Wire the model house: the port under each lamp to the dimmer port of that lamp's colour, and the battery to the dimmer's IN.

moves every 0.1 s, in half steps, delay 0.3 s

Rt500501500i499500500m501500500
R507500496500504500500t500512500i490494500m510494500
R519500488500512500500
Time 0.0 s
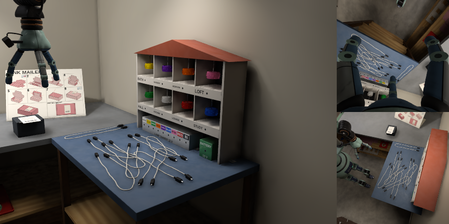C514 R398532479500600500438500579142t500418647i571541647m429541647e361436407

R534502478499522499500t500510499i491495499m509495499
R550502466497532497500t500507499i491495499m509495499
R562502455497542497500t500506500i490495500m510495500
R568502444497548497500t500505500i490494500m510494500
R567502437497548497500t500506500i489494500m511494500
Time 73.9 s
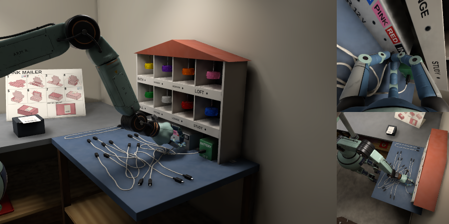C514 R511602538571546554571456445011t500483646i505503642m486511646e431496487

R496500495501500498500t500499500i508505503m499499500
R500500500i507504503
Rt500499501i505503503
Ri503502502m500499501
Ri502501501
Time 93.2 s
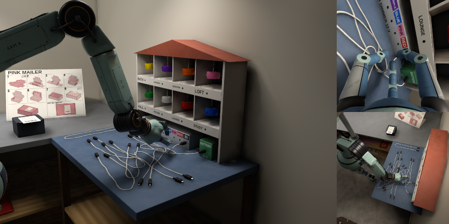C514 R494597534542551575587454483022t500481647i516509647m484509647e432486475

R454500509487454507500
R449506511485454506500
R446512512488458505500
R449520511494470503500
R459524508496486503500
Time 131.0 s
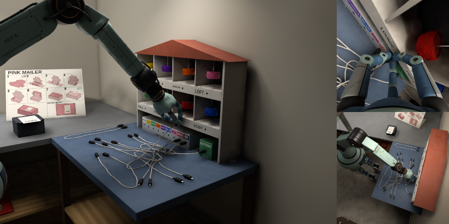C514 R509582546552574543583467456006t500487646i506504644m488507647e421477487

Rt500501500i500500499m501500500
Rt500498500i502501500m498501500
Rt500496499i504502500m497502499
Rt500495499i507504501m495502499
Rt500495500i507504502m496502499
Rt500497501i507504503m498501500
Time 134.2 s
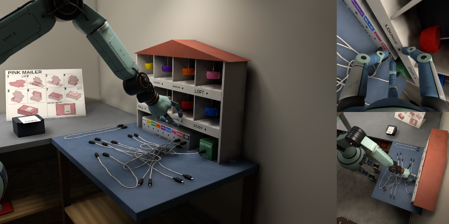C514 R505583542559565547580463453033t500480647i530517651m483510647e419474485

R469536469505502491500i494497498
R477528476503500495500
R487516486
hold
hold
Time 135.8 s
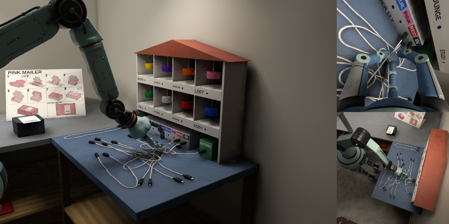C514 R490601535565564540573462443024t500480647i517510647m483510647e420480491

R497510496500498500500
R494520494500496500500
R493522496500496500500
R495518497
R496512498500498500500
hold
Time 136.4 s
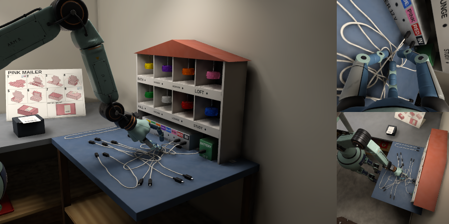C514 R489604534564564542574462444024t500480647i517510647m483510647e422483491

hold
Rt500506500i496497500m504498500
hold
Rt500506500i496497500m505498500
Rt500506500i495497500m505497500
Rt500506500i495498500m505497500
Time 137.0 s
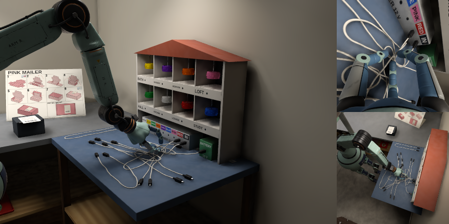C514 R488606534564564542574462445019t500483647i515509647m484509647e422484491

Rt500506500i495498500m505497500
Rt500506500i495497500m505497500
Rt500506500i495497500m505497500
Rt500507499i495497499m506496499
Rt500508498i494496499m507495498
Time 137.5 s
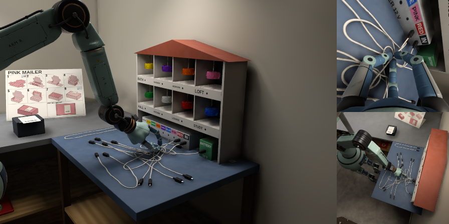C514 R488606534564564542574462445004t500491648i509506647m491506647e422484491

Rt500505498i494496499m504497498
Rt500506497i495497499m505496497
Rt500511495i493496495m511493494
Rt500514493i489493492m515490491
Rt500517491i486491489m518488488
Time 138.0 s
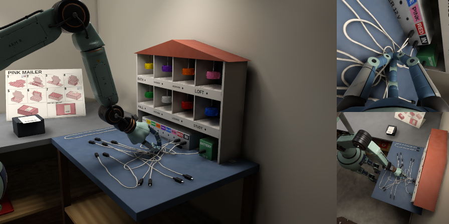C514 R488606534564564542574462445000t500493649i505503648m491506649e422484491

Rm518488489
hold
hold
hold
hold
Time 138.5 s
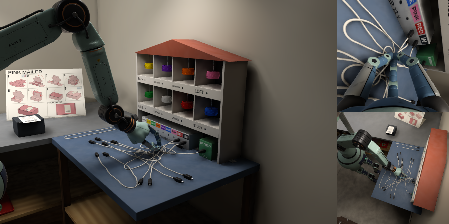C514 R488606534564564542574462445000t500494649i504504648m493506649e422484491

hold
hold
R496500498
R490492490
R482482479
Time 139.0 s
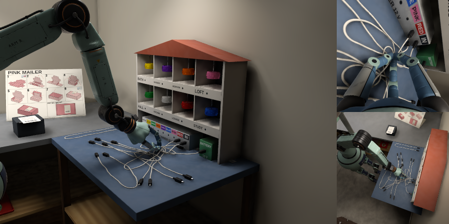C514 R488606534564564542574462445000t500494649i504504648m493506649e422484491

R475472471
R473464465
R478460465
R484458466498502499500
R490456467499512497500
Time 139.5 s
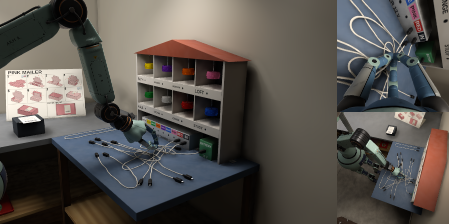C514 R484601529564564542574462445000t500494649i504504648m493506649e420477488

R497456467502522496500
R507464463503528495500
R517474459504532493500
R526486457502532492500
R530494457501528494500
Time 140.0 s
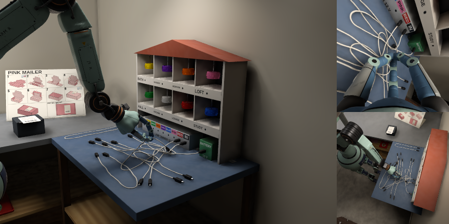C514 R481589519570562535567461437000t500494649i504504648m493506649e413467483

R529500459502520496500
R525500466501512498500
R516500479499506497500
hold
R500500500
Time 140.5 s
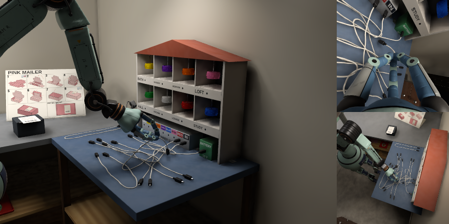C514 R489587507579558519548460422000t500494649i504504648m493506649e415467482

hold
hold
hold
R513488498
R528478495
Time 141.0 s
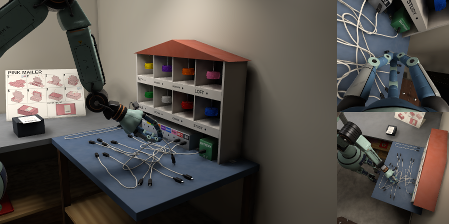C514 R490587506580557517547459422000t500494649i504504648m493506649e415468482

R537472490
R540472490
R543478492500498500500
R545486492
R549492494500498500500
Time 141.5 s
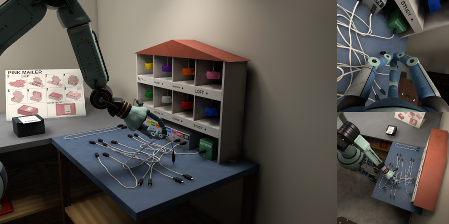C514 R497581504580557518547459422000t500494649i504504648m493506649e415465479

R548500496
R539514496500498500500
R531526494
R511536492
R489540494500498500500
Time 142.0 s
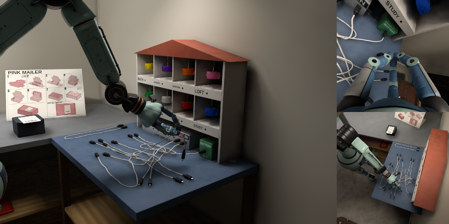C514 R508580503580558519548459423000t500494649i504504648m493506649e419468476

R474540493
R468538492501498498500
R465534490
R463532489500498500500
R463532489
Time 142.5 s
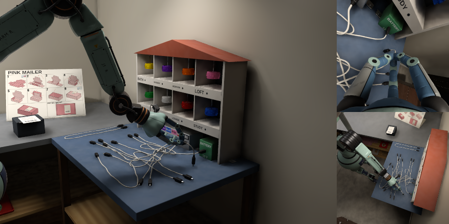C514 R507591501579557520549459423000t500495649i504504647m494505649e424475477

R463530489
R460528490
R460526490502498501500
R462524491
R466520491
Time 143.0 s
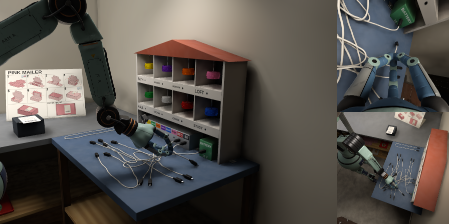C514 R497598498579557521550459424000t500495649i504504647m494505649e426478478

R480512496
R494504499
hold
hold
hold
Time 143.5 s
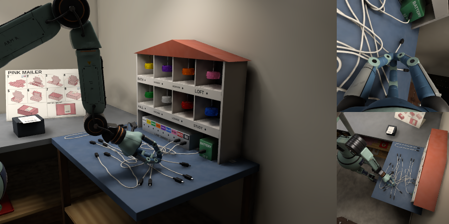C514 R489603496579557522551459424000t500495649i504504647m494505649e427481479

Rt500512493i488491492m514491491
Rt500502496i498497496m504496495
Rt500490498i508503499m494502498
Rt500487499i512506500m490505499
Rt500487499i512506500m490506499
Ri507504501m493504500
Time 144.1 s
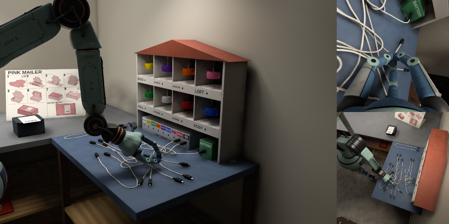C514 R489603496579557522551460424001t500492647i506504646m492505647e427481479

Rt500498500i503501500m497502500
Rt500501500
hold
Rt500501500
Rm501499500
